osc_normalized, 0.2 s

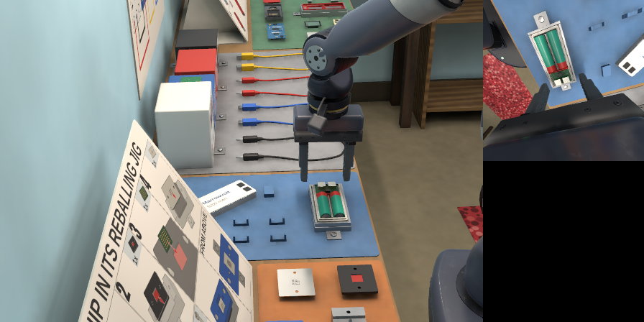R 340 -204 52, 2 0 -100, 100 9 2, 62. Camera 349 830 695, 11 -85 -51, -99 -11 -4

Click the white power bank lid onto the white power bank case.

[0.211, 0.025, 0.101, -0.047, -0.178, -0.283, -0.12]
